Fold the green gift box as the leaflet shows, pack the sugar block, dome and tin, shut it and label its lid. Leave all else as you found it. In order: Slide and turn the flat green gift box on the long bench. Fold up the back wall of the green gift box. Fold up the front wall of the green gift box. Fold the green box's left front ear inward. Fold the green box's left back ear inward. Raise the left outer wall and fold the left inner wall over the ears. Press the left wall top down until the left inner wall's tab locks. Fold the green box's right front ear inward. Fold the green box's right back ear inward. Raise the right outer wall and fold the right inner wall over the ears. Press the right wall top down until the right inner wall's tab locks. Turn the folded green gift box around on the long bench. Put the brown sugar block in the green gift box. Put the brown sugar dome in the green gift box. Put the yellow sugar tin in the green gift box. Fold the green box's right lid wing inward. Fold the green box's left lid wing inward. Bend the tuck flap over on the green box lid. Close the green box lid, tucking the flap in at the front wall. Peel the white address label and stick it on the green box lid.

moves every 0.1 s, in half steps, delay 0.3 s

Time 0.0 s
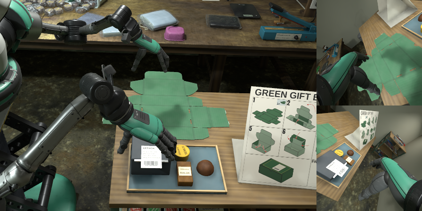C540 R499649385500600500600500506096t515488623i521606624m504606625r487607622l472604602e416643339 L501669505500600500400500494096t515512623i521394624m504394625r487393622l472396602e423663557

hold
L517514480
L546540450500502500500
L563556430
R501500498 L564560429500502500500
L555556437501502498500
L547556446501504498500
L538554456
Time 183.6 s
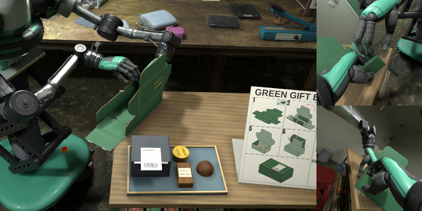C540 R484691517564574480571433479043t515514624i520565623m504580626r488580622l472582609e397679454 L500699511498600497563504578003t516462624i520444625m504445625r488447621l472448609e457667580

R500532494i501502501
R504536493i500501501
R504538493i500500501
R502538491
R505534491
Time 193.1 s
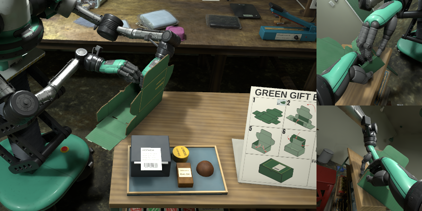C540 R485695518566573481570432480020t513547623i521584625m504580626r488580622l472582609e397680455 L500699512498600497562503578004t515460622i521441625m504442623r488444621l472442609e457668581

R498538493t501501499
Rt501501500
hold
hold
hold
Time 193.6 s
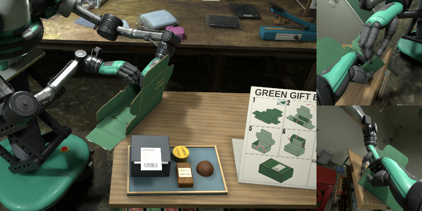C540 R484696518567572481569431480020t514549620i522589625m504580626r488580622l472582609e396680454 L500699512498600497562503578004t515460622i522441625m504442623r488444621l472443609e457668581

R503502500500500500500 L503502500
hold
R501506498 Lt505472486r500505498
Rt501501499
Rt501502498
R498516499500500506500t502503498 L501500498
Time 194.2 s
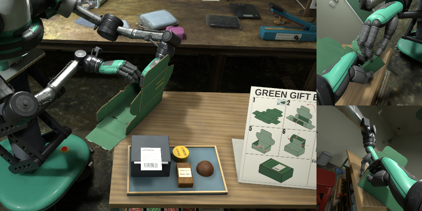C540 R484694518569570481568429480018t514549621i521582626m504580626r488580622l472582609e396680454 L500699512498600497563504578003t515460622i522441625m504442623r488444621l472443609e457668581

R497528495501502511500t502504497 L498498499
R497536492501502517500t503506496
R497536492t502506497 L498498499
R499534492t499499502
Rt497496503
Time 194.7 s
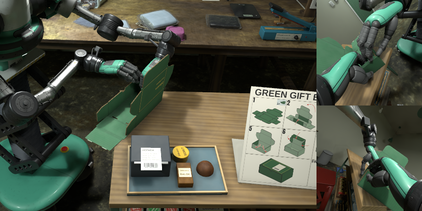C540 R484695518567572482569431480016t516551619i522584625m504580626r488580622l472582609e396680455 L500699512498600497563503578004t515460623i522441625m504443623r487445621l472443609e457668581

hold
hold
R501500498500500500500t499499501 L501502498
hold
hold
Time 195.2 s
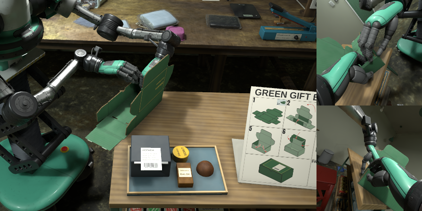C540 R484695518566573482570432480018t515551620i522587625m504580626r488580622l472582609e396681455 L500699512498600497562503578004t515461623i522442625m504443623r487445621l472443609e457668581

R498512499
Rt501500500
R500514497t502501498
R498526493501502508500 L500498500
R498538490499504513500t502501498
R498540490499504513500
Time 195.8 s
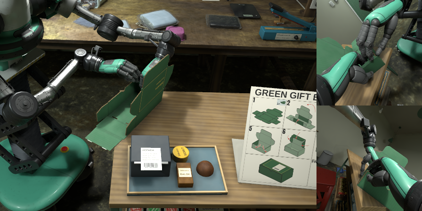C540 R484694518567572482569430480016t514549621i521579626m504580626r488580622l472582609e396680455 L500699512498600497563503578004t515461623i522441625m504443623r487445621l472443609e457668581

R501536490501502511500t499499501
Rt498499502 L501498498
hold
hold
R503502500500500500500 L503502500
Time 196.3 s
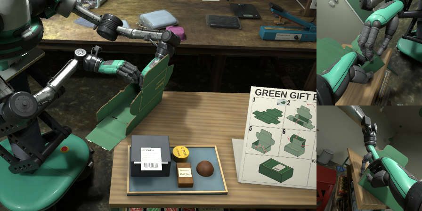C540 R484695518566573482570432480018t516550619i522586625m504580626r488580622l472582609e395681455 L500699512498600497562503578004t515461623i522441625m504443623r487445621l472443609e457668581

Lt504472485m501505498r501506498
hold
hold
hold
R498526493499502510500 L501500498
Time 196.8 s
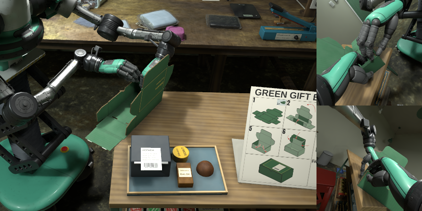C540 R484694518568571482568430480015t514549620i521579626m504580626r488580622l472582609e395681455 L500699512498600497563504578004t515460623i522441625m504443623r487445621l472443609e457668581

R498540490501504514500 L500498500
R498542490499504513500
hold
hold
Lt504472486r501507497
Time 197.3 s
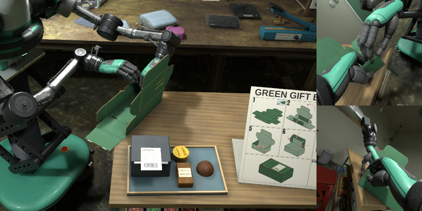C540 R484695518566573482570432479018t514549621i522584625m504580626r488580622l472582609e395681455 L500699512498600497562503578004t515460622i522441625m504442624r487445621l472443609e457668581

Lt503479491i499514495m500504499r501505498
R505534488 Lt501492498i499505499m500501500r500502499
R505538485 Lt500501500i500499500m500499500r500499500l500499500
R505540485 Li500499500r500498500l500498500
R505540485 L503496500t500501499i500498499m500498499r500498500l500497500
R506540487 L506482500500502500500t500501500i500498500m500497500r500498500l500497500
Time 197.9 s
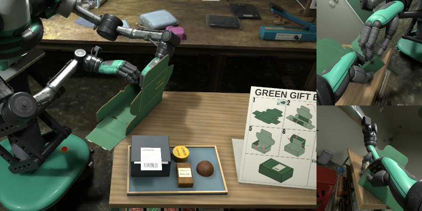C540 R484695518567572482569431480019t514549621i522586625m504580626r488580622l472582609e395682455 L500699512498600497562503578005t515462623i521441625m504442624r487445621l472443609e457668581

L509466502500504500500t500507500i500494500m500494500r500493500l500493500
L512458505499500504500t500514501i500487500m500488501r501491500l500488500
L509454508499492510500t501518501i500483500m500484501r500487500l500486501
L504448514498476514500t501516501m500486501r500484500l500487500
L501444520496466517500i500495500m500493500r500489500l500490500
